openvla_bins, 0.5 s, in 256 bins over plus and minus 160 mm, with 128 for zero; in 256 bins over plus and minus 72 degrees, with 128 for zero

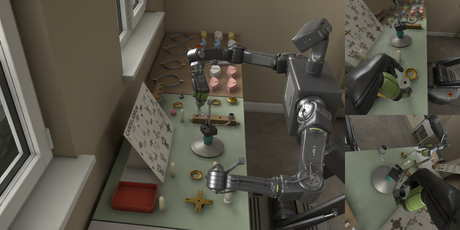R 132 -63 1682, -16 83 53, 36 55 -75, 11, tips 15 29 124, 15 64 126, 7 45 62, -10 43 56, -22 42 51. L 220 260 1361, 52 56 65, 38 53 -76, 30, tips 15 -16 124, 15 -77 125, 6 -43 74, -10 -41 66, -21 -39 59. Base. Camera 1106, -2 -82 -57

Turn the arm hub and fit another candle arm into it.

128 127 128 128 128 128 0 127 120 131 127 135 131 128 128 128 128 128 128 128 128 128 128 128 128 128 128 128 78 128 128 128 128 128 128 128 128 128 128 128 128 128 128 128 128 128 128
